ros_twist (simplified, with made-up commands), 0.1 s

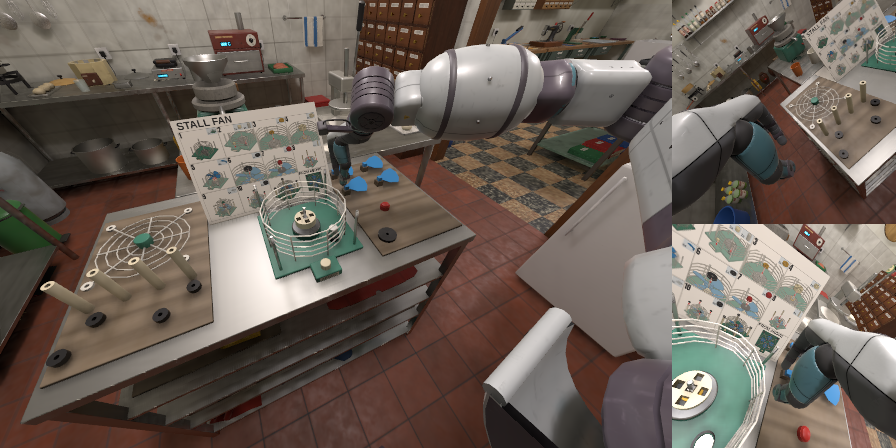R 690 -359 143, 0 0 -100, 97 -26 0, 17, tips 21 31 153, 23 83 155, 9 55 93. L 619 439 284, 1 -1 -100, -93 38 -1, 18, tips 21 -31 153, 23 -84 155, 9 -54 93. Base. Head -33 45. Camera 225 -44 496, 60 -39 -70, -54 -84 0

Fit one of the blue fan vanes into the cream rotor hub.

right_twist: {linear: {x: 0.125, y: -0.180, z: 0.001}, angular: {x: -0.02, y: -0.02, z: 0.16}}
right_gripper: {position: 0.015}
right_thumb: {thumb_x: -0.005, thumb_y: -0.010, thumb_z: 0.005}
right_index: {index_x: -0.005, index_y: 0.014, index_z: 0.005}
right_middle: {middle_x: 0.000, middle_y: -0.010, middle_z: 0.001}
left_twist: {linear: {x: 0.000, y: 0.000, z: 0.000}, angular: {x: 0.00, y: 0.00, z: 0.00}}
left_gripper: {position: 0.018}
left_thumb: {thumb_x: 0.000, thumb_y: 0.000, thumb_z: 0.000}
left_index: {index_x: 0.000, index_y: 0.000, index_z: 0.000}
left_middle: {middle_x: 0.000, middle_y: 0.000, middle_z: 0.000}
cmd_vel: {linear: {x: 0.000, y: 0.000}, angular: {z: 0.00}}
head: {pan: 0.00, tilt: 0.00}
